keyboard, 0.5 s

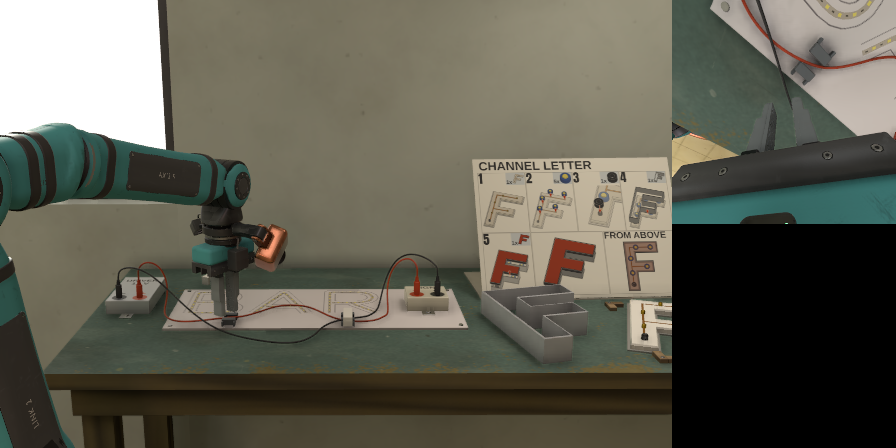R -198 483 1333, 0 100 0, 60 0 80, 21. Camera 533, 0 24 97, 100 0 0

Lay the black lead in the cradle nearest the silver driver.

> d12 f28 s1 q2
